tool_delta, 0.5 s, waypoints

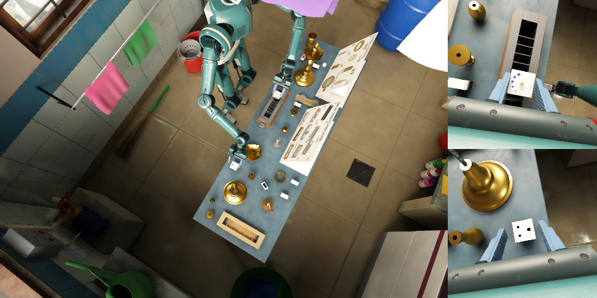R -35 1607 422, -25 85 -46, -88 -1 47, 61. L 253 1575 881, -25 86 -43, -86 1 51, 44. Base. Camera 2437, -6 95 31, 100 6 0

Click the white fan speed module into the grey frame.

R500500500500500500500 L498495507500500500494 B500500500
